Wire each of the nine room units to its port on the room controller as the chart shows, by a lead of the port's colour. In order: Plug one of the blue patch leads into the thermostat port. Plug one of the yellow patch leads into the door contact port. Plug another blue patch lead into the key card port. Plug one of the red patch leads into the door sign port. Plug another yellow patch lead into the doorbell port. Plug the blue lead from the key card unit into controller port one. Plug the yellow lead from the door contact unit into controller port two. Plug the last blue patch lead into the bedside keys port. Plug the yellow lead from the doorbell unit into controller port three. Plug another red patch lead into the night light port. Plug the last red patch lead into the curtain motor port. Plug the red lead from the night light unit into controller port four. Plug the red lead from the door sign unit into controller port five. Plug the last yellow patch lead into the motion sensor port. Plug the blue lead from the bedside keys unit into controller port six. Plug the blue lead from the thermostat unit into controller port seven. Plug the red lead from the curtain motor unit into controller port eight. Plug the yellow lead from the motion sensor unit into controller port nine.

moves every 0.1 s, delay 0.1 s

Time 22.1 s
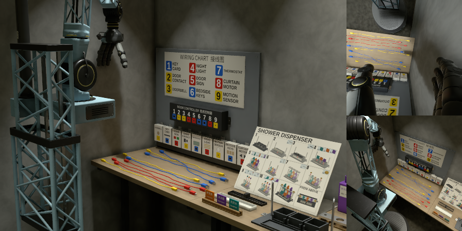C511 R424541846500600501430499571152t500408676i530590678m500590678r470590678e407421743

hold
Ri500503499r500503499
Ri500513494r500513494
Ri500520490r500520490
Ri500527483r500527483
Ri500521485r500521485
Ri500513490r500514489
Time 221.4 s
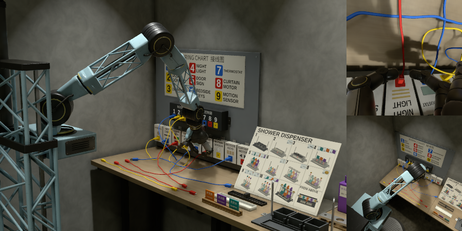C511 R538657821517588543426483565023t500475658i530625657m500522660r470625657e485509726

Rt500505501m500495500
Rt500505500m500495500
Rt500505500m500495500
Rt500504500m500495500
Rm500495500
Rt500504500m500495500
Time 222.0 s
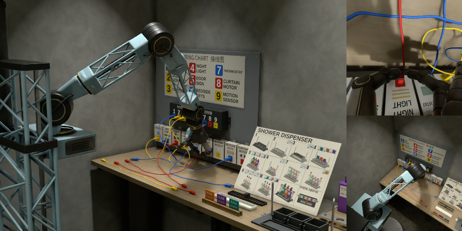C511 R538657821517588543426483565010t500481658i530625657m500515660r470625657e485509726

Rt500504500m500495500
Rt500505500m500495500
Rt500505499m500496500
Rt500505499m500495500
Rt500500499m500494499
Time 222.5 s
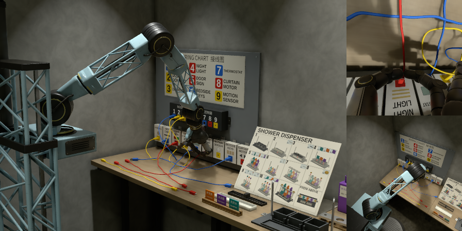C511 R538657821517588543426483565000t500487659i530625657m500508661r470625657e485509726

Rt500504497i500497502m500494496r500498501
Ri500494505m500494496r500497503
Ri500493506r500496504
Rr500493506
Ri500495504r500496503
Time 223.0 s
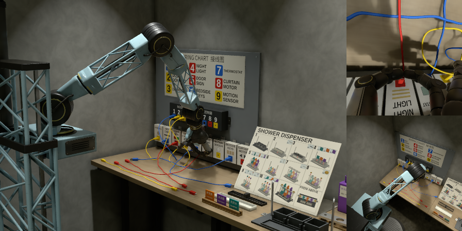C511 R538657821517588543426483565000t500486659i530618662m500507661r470619662e485509726

Ri500496503
R501500501
R502501502i500498501r500504497
R502501502
R502500502
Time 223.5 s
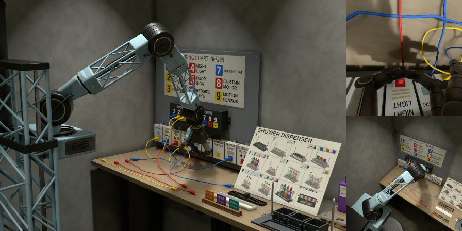C511 R538657821517589543426483565000t500486658i530613666m500507661r470616664e485509726

R503500503i500501500
Ri500502499r500502499
R504500504
Ri500501499
R504499504r500502498
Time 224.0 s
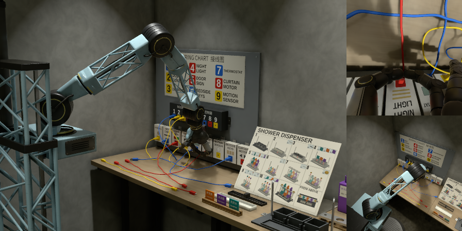C511 R539657821517589543426483565000t500486658i530615665m500508660r470618663e486510726

R505500505i500501499
Ri500501499
R506500506
hold
R506499506
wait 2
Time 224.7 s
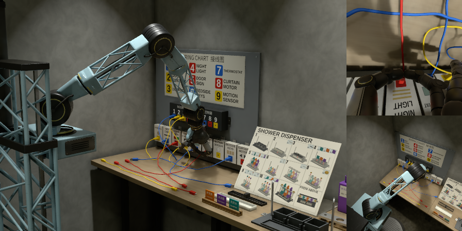C511 R539657821517589543426483565000t500487658i530616663m500508660r470616664e486510726

R502500503t500503499i500501499m500495498r500505496
R499501501t500497500i500504497m500503500
R499501500t500491500i500507495m500511500r500508493
R499500500t500489501i500507494m500514501r500505495
R498499499t500491501m500512501r500504496
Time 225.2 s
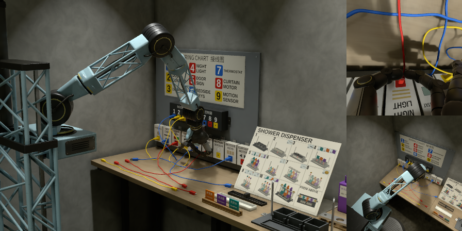C511 R539657821517588543426483565013t500480658i530624658m500517660r470622660e485510726

R498498498t500495500m500506500r500504496
Rt500498500i500503497r500503497
Ri500503497
R499500500i500503497r500503497
Rr500503497
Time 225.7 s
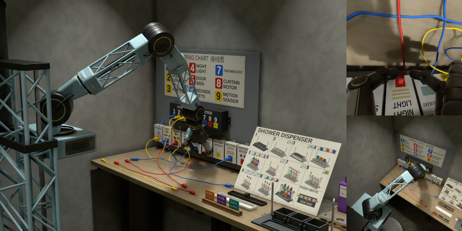C511 R538657821517588543426483565024t500475658i530619662m500522660r470620662e485509726

Ri500503497r500503497
Ri500506494r500503497
R498497497r500503497
R493491492r500503497
R484484484500497499500
R473479477500493499500
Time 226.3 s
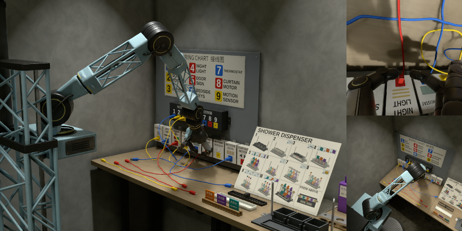C511 R535653817517588544425483564024t500475658i530619662m500523660r470616664e483505723

R463479471500488500500e488479460
R455480467500482500500r500506495e488481454
R451482466499478500500e488485450
R451483466499477500500e490490448
R452484467499477501500r500505496e490495446
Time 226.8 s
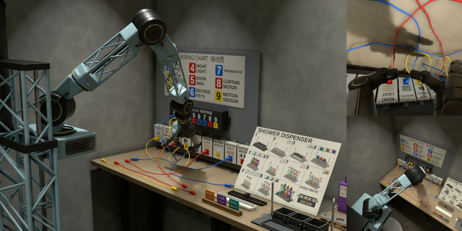C511 R514644802507589545410486541024t500475658i530619662m500523660r470618663e475494700

R451483467500477501500r500505496e489496446
R448484469500477501500r500505496e488498450
R447486474500476500500r500504496e489500458
R447491483500476500500
R446495494499476500500r500503497
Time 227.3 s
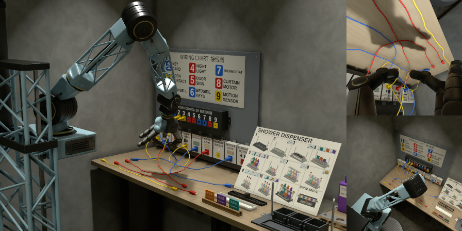C511 R487636786490589543401488501024t500475658i530619662m500523660r470622659e468491679

R447501507499477500500
R449508523500479501500r500505496
R453513537500481501500
R461518547500484500500r500502498e532525546
R468521554500488500500e538538546
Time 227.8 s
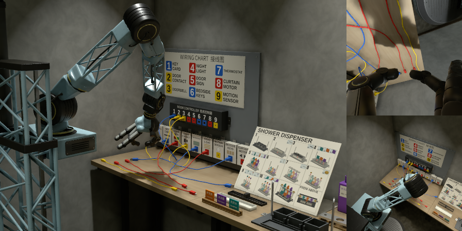C511 R460639797475590536408489464024t500475658i530619662m500523660r470625657e477497693

R474523555500491500500e538546545
R477522556500493499500e533547546
R478521554500493499500
R480521551501493499500
R481521548501494499500
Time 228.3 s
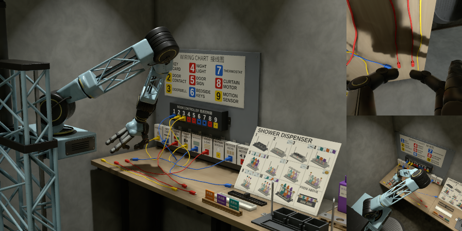C511 R446651826470590531415489449024t500475658i530619662m500523660r470625657e492518720

R483521543501495499500
R489520528
R495518512501499500500
R500511502
R501504500
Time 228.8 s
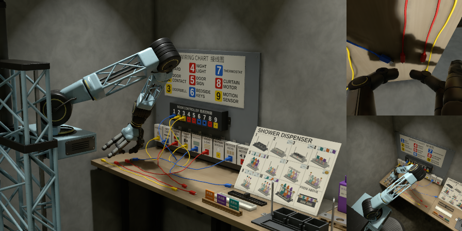C511 R440663841468590530418490443024t500475658i530619662m500523660r470625657e493527736

R500500500500500499500
hold
hold
R503500496500503500500
R506499491500506500500
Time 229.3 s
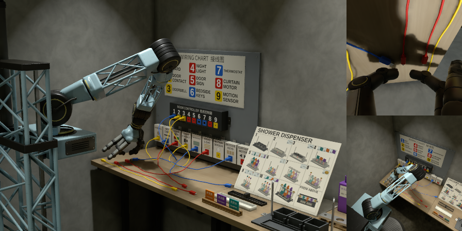C511 R440663841469590530418490443024t500475658i530619662m500523660r470625657e492525737

R510499484500511500500
R514499478500515500500
R517499474500518500500
R519499472500519500500e475460501
R519499471499520500500e467457511
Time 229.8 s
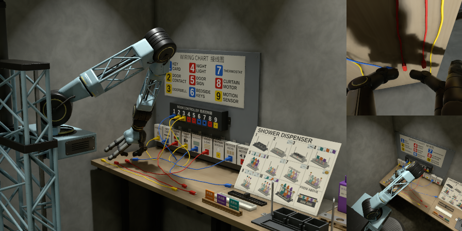C511 R447662831477590537407490466024t500475658i530619662m500523660r470625657e483509735

R518499470499520500500
R518499471500520499500
R521498470500521499500
R522497469499523499500
R523498467499524499500
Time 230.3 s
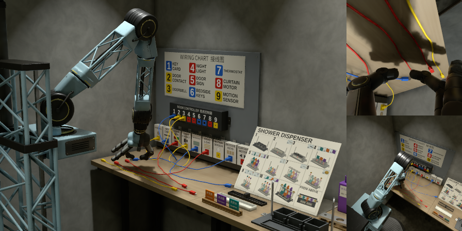C511 R459662813494590543401489508024t500475658i530619662m500523660r470625657e462489747

R523498467499523499500
R522499467499523499500
R522499466499523499500
R521499467499523499500
R521499467499523500500
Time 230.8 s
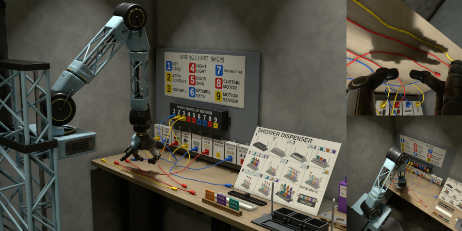C511 R470661797511590542411490545024t500475658i530619662m500523660r470625657e454484751

R522499468499523500500
R521500467499523499500
R521499468499523499500
R521499467499523500500e498498499
R522499467499523500500e499499499
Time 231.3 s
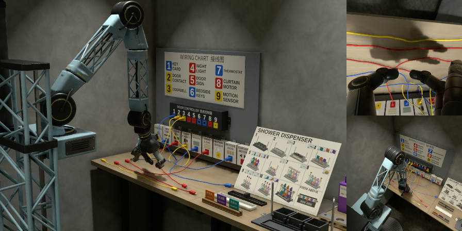C511 R483660780527590534438489578024t500475658i530619662m500523660r470625657e452483750

R522499467499523499500e499499500
R522499468499523499500e499499501
R522499468499524500500e499500502
R522499468499524500500e499500503
R522499468499523499500e499501503
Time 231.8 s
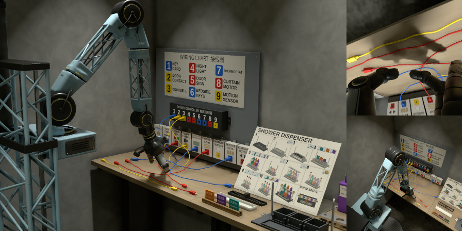C511 R495659762538590519477489597024t500475658i530619662m500523660r470625657e453482748

R521499467498523499500e500502504
R522499467498523500500e500502505
R522499468499523500500e500503507
R522499468499523500500
R522499468499523500500
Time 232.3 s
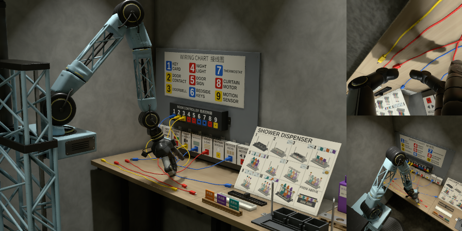C511 R508659741543590499524490597024t500475658i530619662m500523660r470625657e454483749

R522499468499523500500
R522500468499523500500
R521500469499522500500
R519502473499520500500
R515505478499516500500
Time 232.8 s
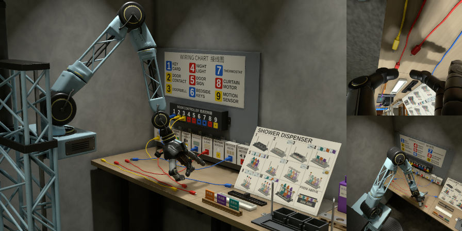C511 R518658726539591483558490581024t500475658i530619662m500523660r470625657e456488754

R509511487499510500500
R503514494
R501509499
hold
hold
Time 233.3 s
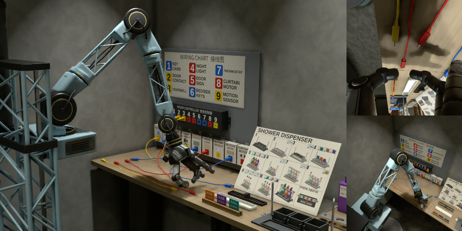C511 R522663720536590478567491573024t500475658i530619662m500523660r470625657e460493757

hold
R502508499500501500500
R503516499
R503519499
R502516499
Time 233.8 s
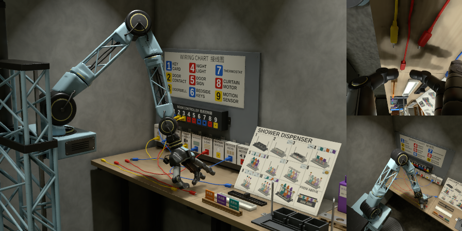C511 R523667720536590477568491573024t500475658i530619662m500523660r470625657e464497757

R500513500
R500511500
hold
Ri500506495
R500502500500501500500i500506494
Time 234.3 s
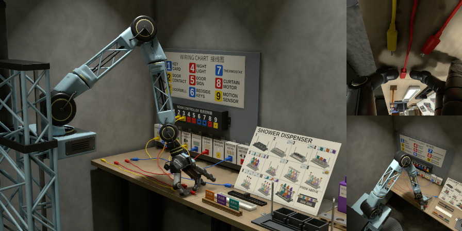C511 R523672720536590478568491573024t500476658i530620661m500523660r470625657e467500757

hold
hold
Rt500501501i500503497m500498500
Rt500504501m500495500
hold
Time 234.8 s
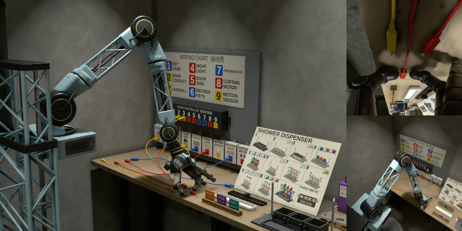C511 R523672720536590477568491572021t500477657i530621660m500521660r470625657e467501758

Rt500504500m500495500
Rt500503500m500495500
Rt500503500m500495500
Rt500503501m500499500
Rt500499500i500503497m500498499r500499501
Rt500500499i500499500m500496497r500493506
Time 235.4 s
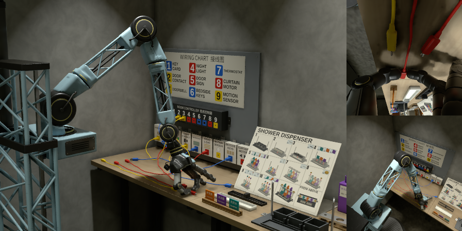C511 R523672720536590477568491572011t500481658i530621661m500516660r470625657e467501757

Ri500496503m500495497
Rt500502499i500495504m500495498r500492506
Rt500503499i500494504r500492506
Ri500494504r500492506
Ri500495504r500492505
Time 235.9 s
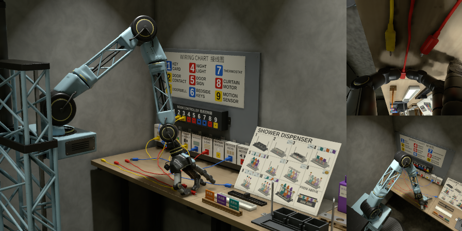C511 R523672721537590478568489572010t500480657i530615665m500514659r470612667e468500756

Rt500503499r500492505
R499500498t500505498m500493497
R499494499t500510495i500498502m500485492
R500485500498499501500t500515491i500497502m500477485r500497502
R502477502499497501500t500515491i500496503m500476485r500495503
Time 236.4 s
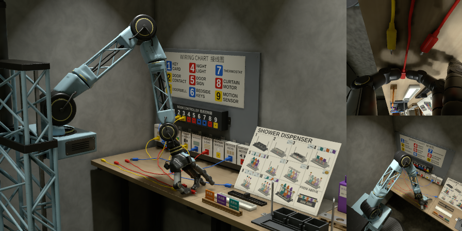C511 R523669720537590478568490573008t500482657i530613667m500513659r470605672e465498756

R505473505501495502500t500512494i500494504m500482490r500493504
R510477509503490504500t500508496i500492505m500487493r500493503
R515482515504486506500t500510495i500496503m500485492
R519485517504482507500t500512494i500496502m500482490r500497501
R521487519504480508500t500513492m500479487r500498501
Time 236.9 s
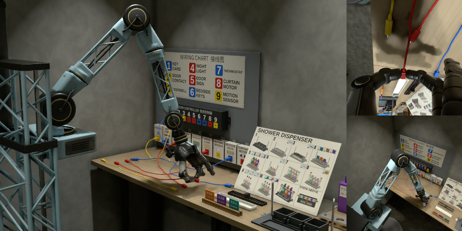C511 R529658726533594489552492585008t500482657i530606672m500513659r470596676e461487744

R521488519505479509500t500515491i500499501m500477485
R522489520504479509500t500516490i500497501m500475483
R522489520503479507500i500498501e511501466
R522491521503479506500i500503498e512504473
R522494521502478505500e513508476
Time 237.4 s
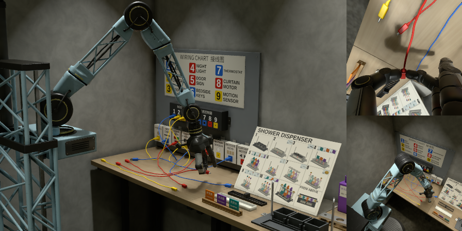C511 R540653738521598503517493598007t500482657i530599676m500513659r470594677e466486726

R523496521501478503500
R523498522501478500500
R522499522501478498500
R521502520502478496500
R521504520502479494500
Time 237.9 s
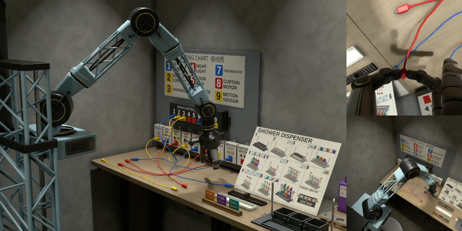C511 R552652749517598511476493597007t500482657i530606672m500513659r470594677e473492718

R521506520503480493500
R521506521504480493500
R519507519505480493500
R519506518505481493500
R518506517505484494500
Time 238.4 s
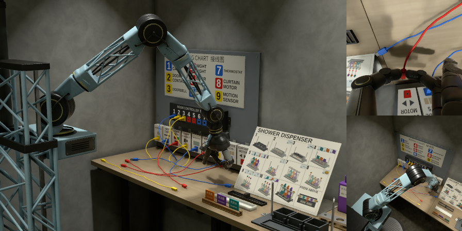C511 R562655760522594524442493581007t500482657i530606672m500513659r470594677e481502706

R516506516505486495500
R515504513504491496500
R512501511502495498500
R507500507t500515491i500501499m500477485
R502500502501500499500t500512493i500500499m500482489r500497501
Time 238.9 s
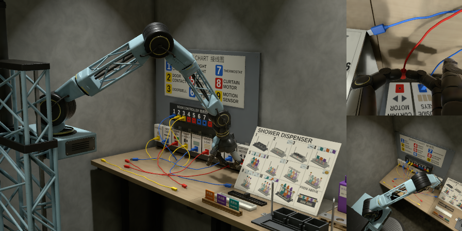C511 R570656767523592532430493571007t500482657i530606672m500513659r470594677e486509700

Rt500508495i500499500m500487493r500495502
Rt500507497i500503498m500489495r500497501
Rt500507496r500501500
R500500500i500507496r500502499
Ri500507496r500511495
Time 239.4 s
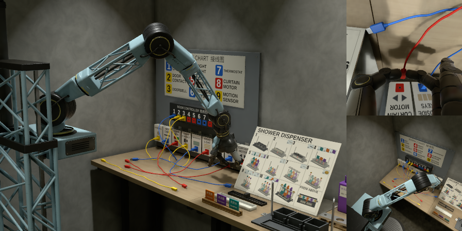C511 R570656766524592532430493571008t500482657i530602674m500513660r470592677e486509699

Ri500507496r500517491
Ri500506496r500517491
Ri500507495r500516490
Ri500508494r500515489
Ri500508494r500513489
